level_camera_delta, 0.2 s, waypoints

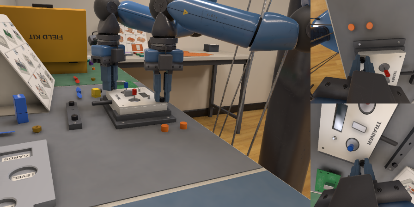R -135 177 733, 0 100 0, -57 0 -82, 14. L 22 177 626, 0 100 0, -99 0 -12, 15. Base. Camera 238, 1 30 95, 100 -3 0

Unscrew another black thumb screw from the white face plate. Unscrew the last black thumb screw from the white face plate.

R502499499500446500510 L500500500500446500510 B500500500
